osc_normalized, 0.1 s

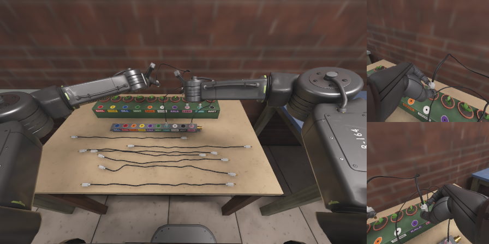R 657 5 1061, 50 56 -67, 75 -67 0, 3, tips 13 28 104, 13 49 105, 6 38 52, -8 36 47, -18 35 43. L 714 139 1066, 51 -55 -66, -74 -67 -2, 3, tips 14 -28 104, 13 -49 106, 5 -38 52, -8 -36 47, -18 -35 43. Base. Camera 134 1 1407, 68 0 -73, 1 -100 0

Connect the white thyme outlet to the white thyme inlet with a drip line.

[-0.033, 0.047, -0.137, 0.000, 0.000, 0.000, 1.00, 0.000, 0.000, 0.000, 0.000, 0.000, 0.000, 0.000, 0.000, 0.000, 0.000, 0.000, 0.000, 0.000, 0.000, 0.000, 0.043, 0.004, -0.122, 0.008, -0.026, 0.001, 1.00, 0.000, 0.000, 0.000, 0.000, 0.000, 0.000, 0.000, 0.000, 0.000, 0.000, 0.000, 0.000, 0.000, 0.000, 0.000, 0.000, 0.000, 0.000]
